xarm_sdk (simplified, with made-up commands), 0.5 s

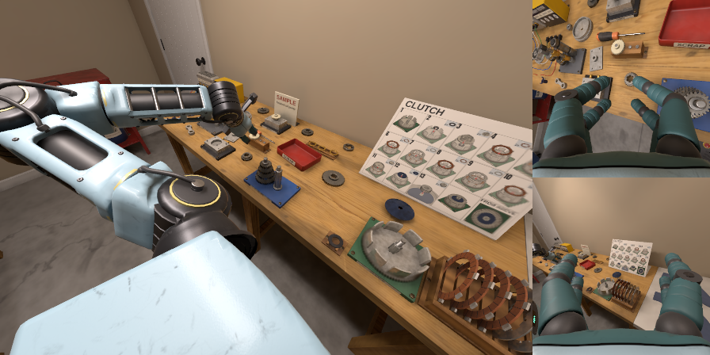R 334 -338 1349, 67 74 -7, 73 -68 -9, 112, tips 19 -66 131, 19 66 131, -19 66 131, -19 -66 131. L 301 579 1068, 39 57 -73, 39 -81 -43, 29, tips 19 23 131, 19 -23 131, -19 -23 131, -19 23 131. Base. Head 59 46. Camera 92 69 1396, 36 60 -72, 86 -51 0
right.set_servo_cartesian([334.0, -338.4, 1349.0, -128.8, -83.5, -3.8])
right.set_gripper_position(850)
right.move_thumb(18.6, -65.8, 131.2)
right.move_index(18.6, 65.7, 131.2)
right.move_middle(-18.6, 65.7, 131.2)
right.move_ring(-18.6, -65.7, 131.2)
left.set_servo_cartesian([300.5, 579.3, 1067.8, -149.6, -32.6, 8.3])
left.set_gripper_position(220)
left.move_thumb(18.6, 22.5, 131.0)
left.move_index(18.6, -22.6, 131.4)
left.move_middle(-18.6, -22.6, 131.4)
left.move_ring(-18.6, 22.5, 131.4)
base.move(0.0, 0.0, 0.0)
head.move(59.1, 45.8)

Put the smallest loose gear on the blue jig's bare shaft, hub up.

right.set_servo_cartesian([334.4, -338.1, 1348.9, -128.8, -83.5, -3.8])
left.set_servo_cartesian([298.7, 580.9, 1018.3, -148.6, -34.2, 9.2])
left.set_gripper_position(219)
left.move_thumb(18.6, 22.8, 130.3)
left.move_index(18.6, -22.3, 131.5)
left.move_middle(-18.6, -22.3, 131.5)
left.move_ring(-18.6, 22.3, 131.5)
base.move(0.0, -0.1, 0.0)
